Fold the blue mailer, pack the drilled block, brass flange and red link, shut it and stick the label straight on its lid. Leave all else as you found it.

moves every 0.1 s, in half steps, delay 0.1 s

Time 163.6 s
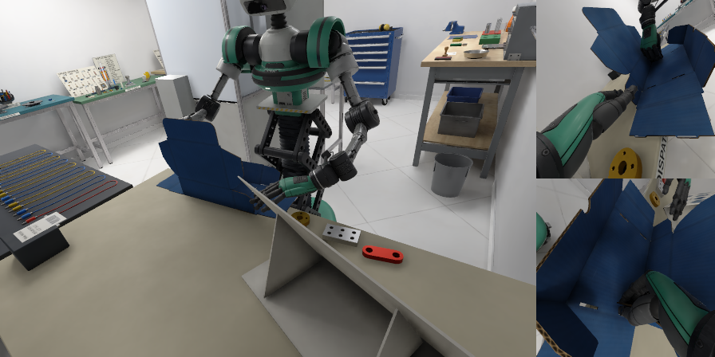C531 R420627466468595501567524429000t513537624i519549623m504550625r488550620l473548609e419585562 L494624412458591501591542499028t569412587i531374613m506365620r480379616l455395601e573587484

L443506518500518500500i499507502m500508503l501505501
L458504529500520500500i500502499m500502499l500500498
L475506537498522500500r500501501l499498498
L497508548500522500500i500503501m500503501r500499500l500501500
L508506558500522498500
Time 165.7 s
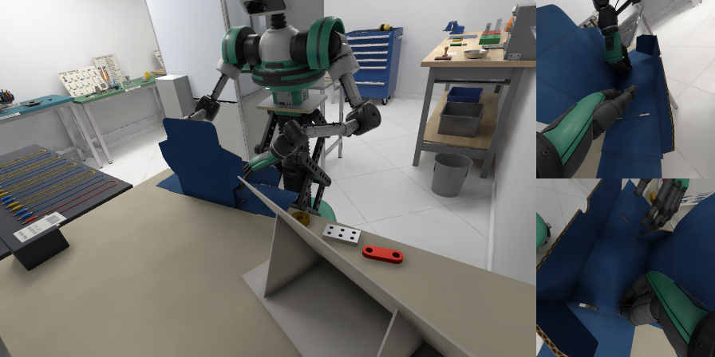C531 R420627466468595501567524429000t513537624i519549623m504550625r488550620l473548609e419585562 L480620447488599501599512496017t569412586i530384617m506376624r481383618l457401602e576590489

L589478486501496494500
L602484464500504498500m500501500
L604488464500506498500
L600494490501508492500m500501501e562466523
L596502521502510486500e562468535
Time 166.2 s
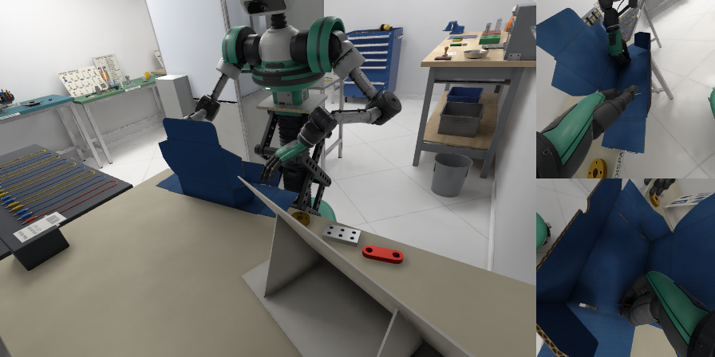C531 R420627466468595501567524429000t513537624i519549623m504550625r488550620l473548609e419585562 L505614444492600499600508498017t569412586i530384617m506376623r481383618l457401602e594583493

L582508552500508486500e562472549
L563512571501504490500e557478566
L547514587e549486583
L532512593501500496500e538490590
L500510577
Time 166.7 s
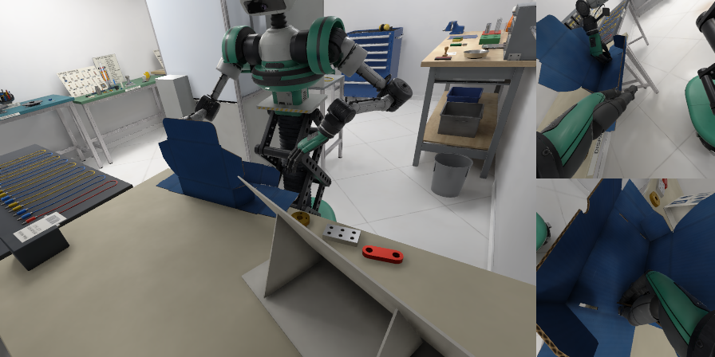C531 R420627466468595501567524429000t513537624i519549623m504550625r488550620l473548609e419585562 L523616461499600499600501494017t569412586i530384617m505376624r481383618l457401602e609577509

L467506550
L448504527502500498500
L444502510502498498500
L450500483
L456500456500496500500
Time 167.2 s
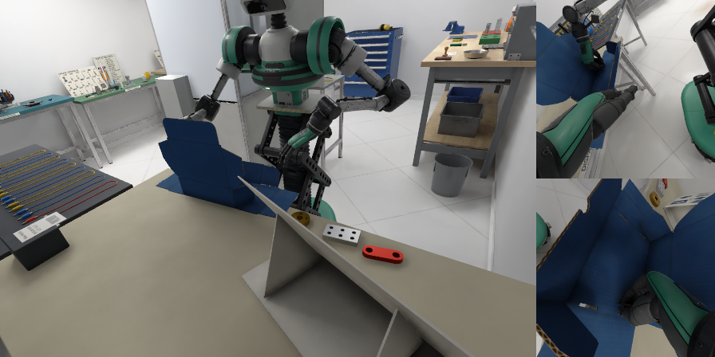C531 R420627466468595501567524429000t513537624i519549623m504550625r488550620l473548609e419585562 L514617472500600500600500495017t569412586i530384617m505376624r481383618l457401602e609578512

L458500442
L456500441500496500500r499500500
L453496445501496494500
L449492449500498488500e434518438
L443490456498502484500e422516437
